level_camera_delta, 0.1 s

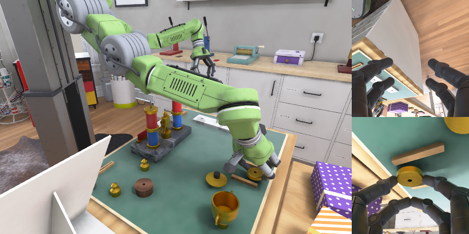R 225 380 450, 42 85 32, -60 0 80, 35, tips 18 -26 146, 18 25 146, -18 6 139, -18 -5 139. L 148 291 1075, 20 90 -40, 89 1 45, 54, tips 18 35 147, 18 -35 146, -18 -35 147, -18 34 147. Base. Camera 424, 0 45 90, 100 1 0

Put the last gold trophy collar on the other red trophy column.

R498469513500513500486t500510498i500487497m500508504r500493504 L508516511502490500499t500500500i500500500m500500500r500500500 B500500500
